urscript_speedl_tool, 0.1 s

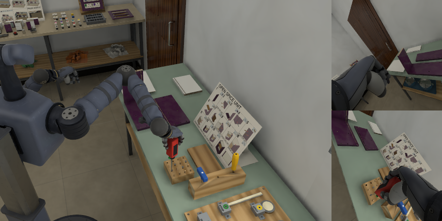R 25 998 991, 0 100 0, 55 0 83, 27, tips 16 26 123, 23 62 124, 1 74 126, -12 72 121, -28 65 109. L -472 903 1371, 35 88 34, -42 47 -78, 0, tips 21 -44 80, 17 -48 124, 6 -43 74, -10 -40 66, -22 -39 60. Base. Camera 2086, 0 63 78, 100 -1 0

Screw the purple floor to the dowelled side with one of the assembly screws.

speedl(in_tool([-0.004, 0.004, 0.015, 0.00, 0.00, 0.00]), a=5) # right
rq_move(224) # right
set_thumb([0.000, 0.000, 0.000]) # right
set_index([0.000, 0.000, 0.000]) # right
set_middle([0.000, 0.000, 0.000]) # right
set_ring([0.000, 0.000, 0.000]) # right
set_little([0.000, 0.000, 0.000]) # right
speedl(in_tool([0.000, 0.000, 0.000, 0.00, 0.00, 0.00]), a=5) # left
rq_move(255) # left
set_thumb([0.000, 0.000, 0.000]) # left
set_index([0.000, 0.000, 0.000]) # left
set_middle([0.000, 0.000, 0.000]) # left
set_ring([0.000, 0.000, 0.000]) # left
set_little([0.000, 0.000, 0.000]) # left
set_base([0.000, 0.000, 0.00])
